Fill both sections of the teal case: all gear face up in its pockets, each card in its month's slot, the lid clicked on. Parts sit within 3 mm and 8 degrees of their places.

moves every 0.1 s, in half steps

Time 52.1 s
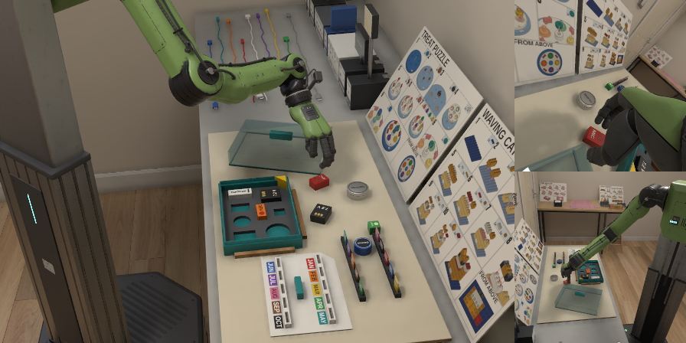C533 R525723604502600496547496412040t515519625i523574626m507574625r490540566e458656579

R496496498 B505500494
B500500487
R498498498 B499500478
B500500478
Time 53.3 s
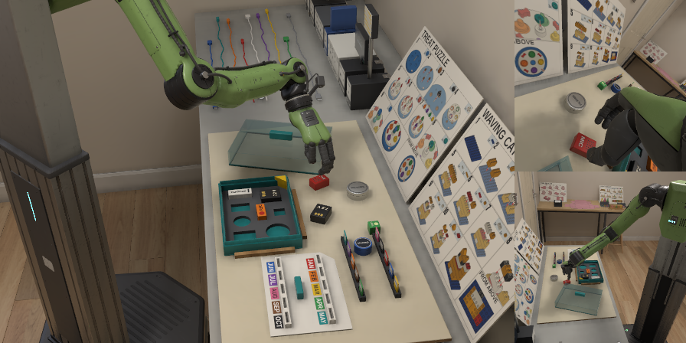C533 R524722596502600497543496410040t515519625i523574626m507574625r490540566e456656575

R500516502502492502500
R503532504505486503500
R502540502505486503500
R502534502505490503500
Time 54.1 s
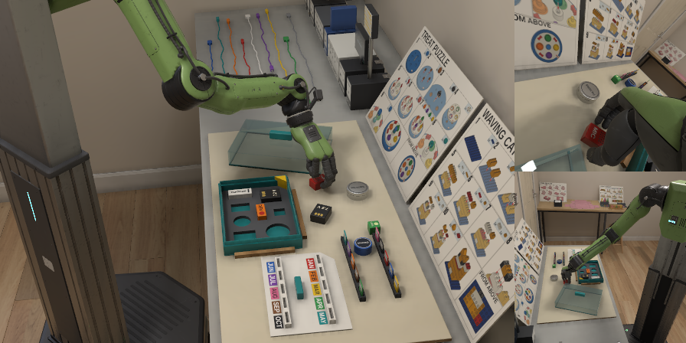C533 R524732597499600502551502414040t515519625i523574626m507574625r490540566e454657578

hold
R500502500
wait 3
Rt500506500i500494500m500495500
hold
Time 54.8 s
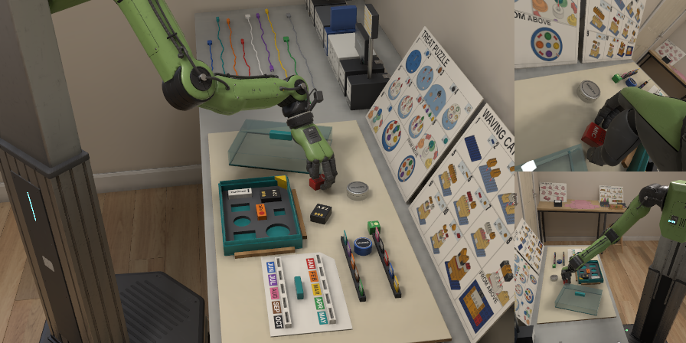C533 R524733597499600502551502414037t515521625i523572626m507573625r490540566e454658578

Rt500506500i500494500m500495500
Rt500505500i500494500m500495500
Rt500505500i500494500m500495500
Rt500500499i500499500m500495500
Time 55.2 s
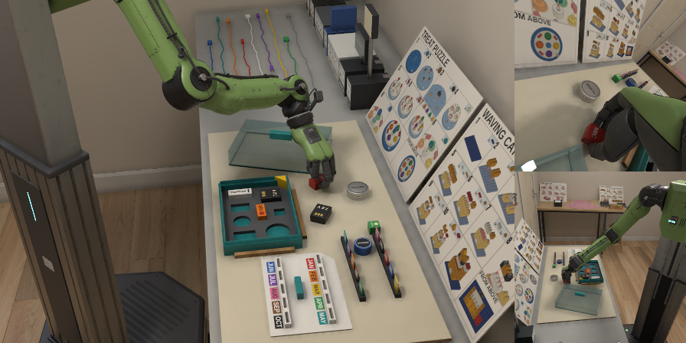C533 R524733597499600502551502414025t515526625i524566626m507567626r490540566e455658578

Rt500506499i500496499m499498499
Rt501512497i499494498m499497498r500501498
Rt502517495i499492497m499495497r500500497
Rt502516496r500500497
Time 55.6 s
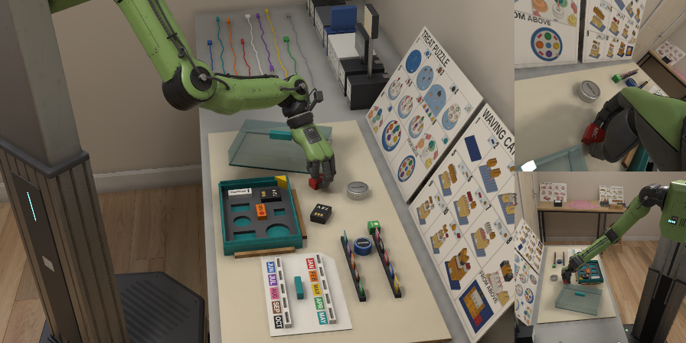C533 R524733597499600502551502414023t515527624i524565626m506566625r490541564e454658578

Ri499491498m500493498r500500497
Rr500500497
Rr500500497
hold
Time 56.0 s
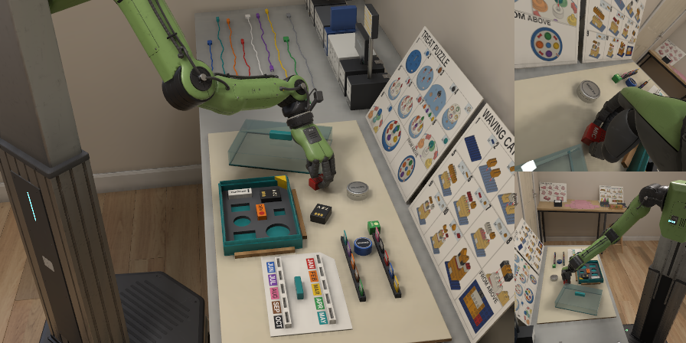C533 R524733597499600502551502414023t515527624i524565626m506566625r490540560e454658578

Rr500501497
R498492500500500498500
R496476499497502496500
R485460496497504494500r500501499
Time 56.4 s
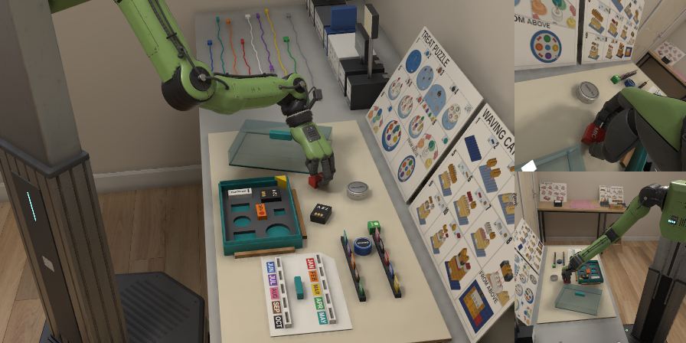C533 R524731597500600501551501414023t515527624i524565626m506566625r490541557e454657577

R466450494497508492500
R445452487495512493500
R424462483495516495500r500501499
R411476481497518496500
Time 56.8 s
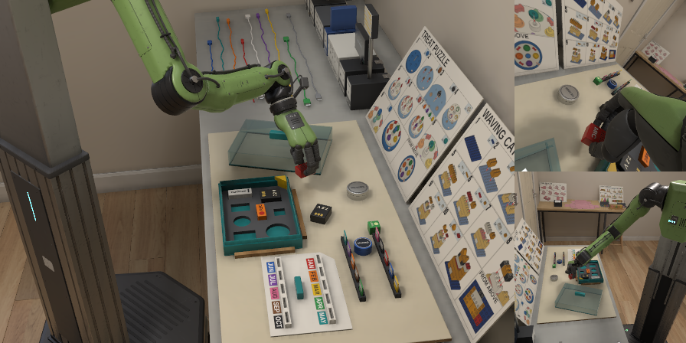C533 R514721594505600498544496410023t515527624i524565626m506566625r490542556e449655567

R407490480498518498500
R407500480500518502500
R405506480500520502500
R414508483500518502500
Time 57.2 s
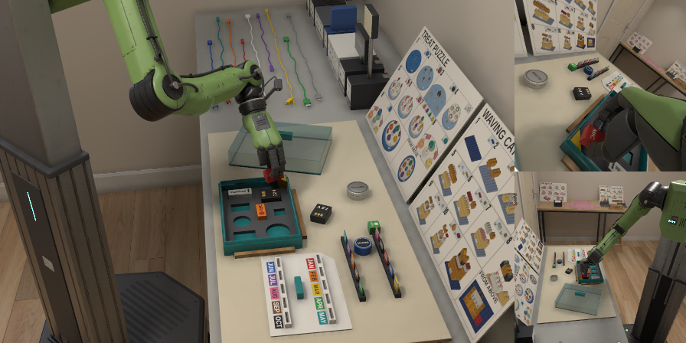C533 R494720590505600497531495405023t515527624i524565626m506565625r490543556e439653560

R431508486500514502500
R454506492500510502500
R477504498500506502500
R492504499
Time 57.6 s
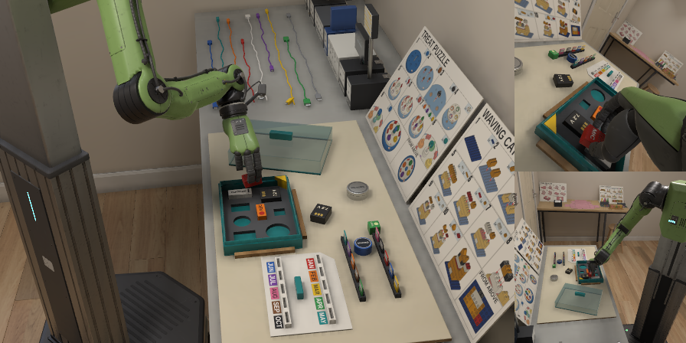C533 R484721588504600497524496403023t515527624i524565626m506565625r490543556e433653557

R498502500
hold
hold
B500500495
B500500481
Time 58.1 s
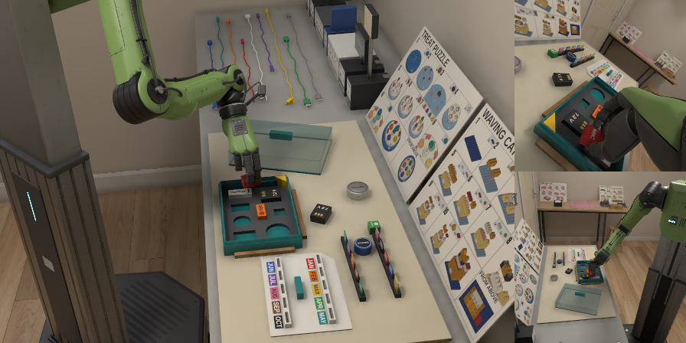C533 R483722587504600497523496403023t515527624i524565626m506565625r490543556e433653557

B500500463
R498500498 B500500453
B500500457
B500500472
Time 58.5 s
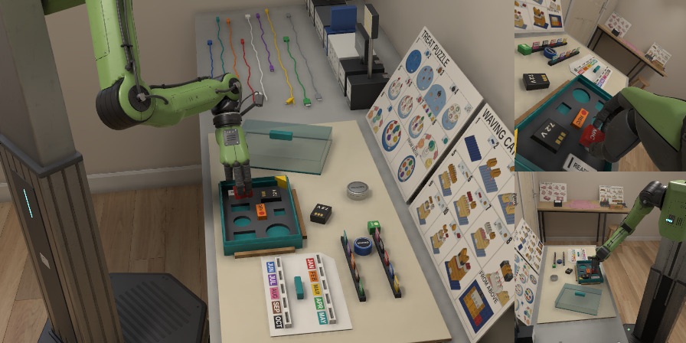C533 R478722575503600497512496401023t515527624i524565626m506565625r490543556e425653551

hold
hold
hold
hold
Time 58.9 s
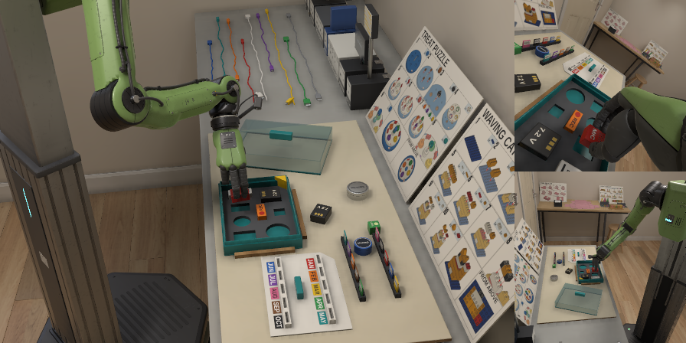C533 R477722573503600497510496401023t515527624i524565626m506565625r490543556e423653550

hold
R500500500
hold
hold
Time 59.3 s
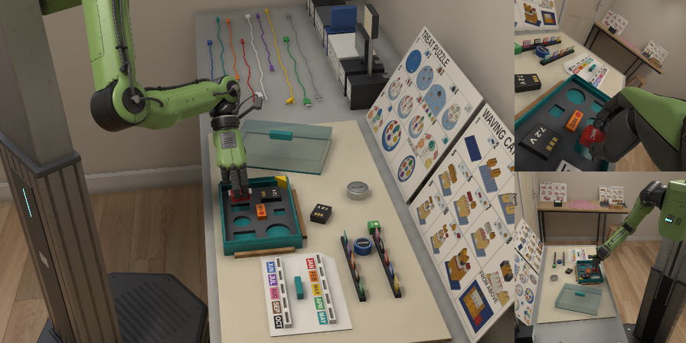C533 R477722573503600497510496401023t515527624i524565626m506565625r490543556e424653550

hold
hold
R498514501498502507500
R499528503496504514500
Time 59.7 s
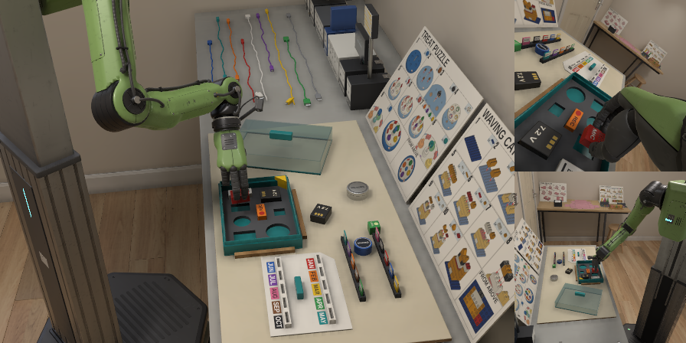C533 R477724573500600496509496401023t515527624i524565626m506565625r490543556e424654551

R501532502496504514500
R503526501497502509500
R502520499500500506500
R499516498
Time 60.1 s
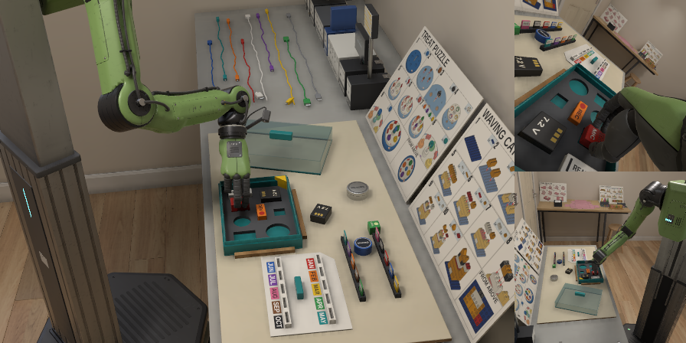C533 R477729573493600494508495400023t515527624i524565626m506565625r490543556e425657556

R500512500
R500510500500502500500
hold
R500502500500500500500t501515496i498490497
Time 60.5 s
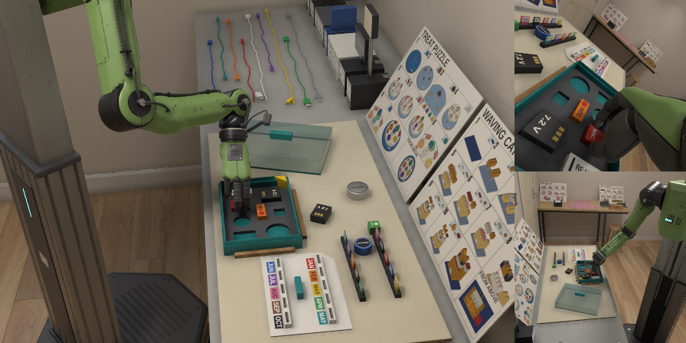C533 R477731573493600495508495400023t515527624i524565626m506565625r490543556e425658557

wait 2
Rt500508498i500495499m500497499
Rt501500500i501500500m500500501
Rt500499500i500502500m500502500
Rt500498500i500503500m500503500
Rt500497500i500504500m500504500
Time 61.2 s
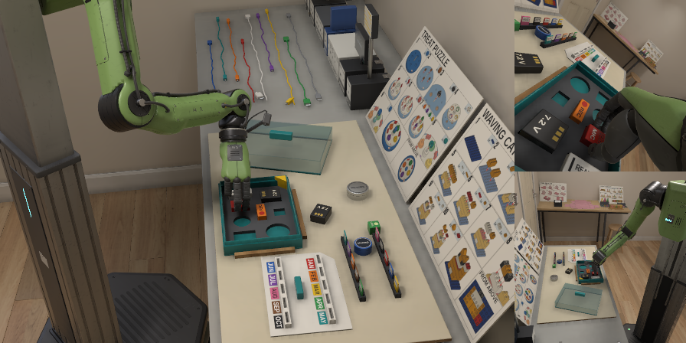C533 R477731573493600495508496400027t515525625i524567626m506567625r490543556e425658557

Rt500496500i500504500
Rt500498500i500504500m500502500r500499502
Ri500502500r500499505
Rt500501500r500497506
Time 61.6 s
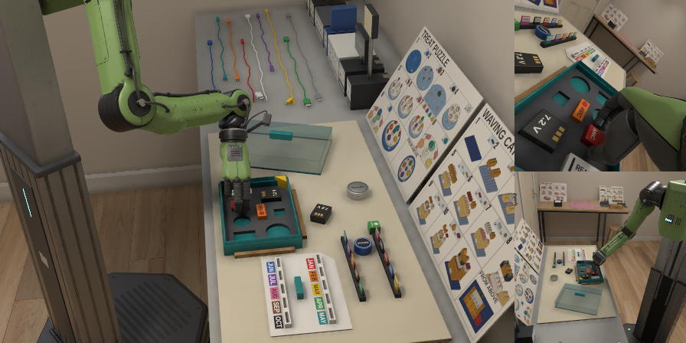C533 R477731573493600495508496400034t515522625i524572626m506570626r490542558e425658557

Rr500498506
Ri500499500r500499505
hold
Rr500500502
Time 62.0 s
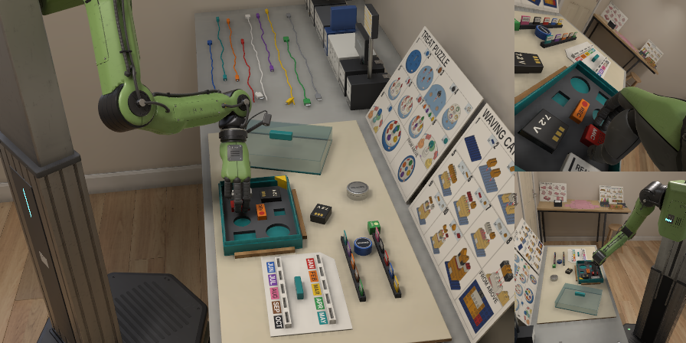C533 R477731573493600495508496400033t515523625i524571626m506571626r490540565e425658557

hold
hold
R503484501498498501500t500493500i500507500m500508500
R509470503496492501500t500485500i500515500m500515500
R533468506497484503500
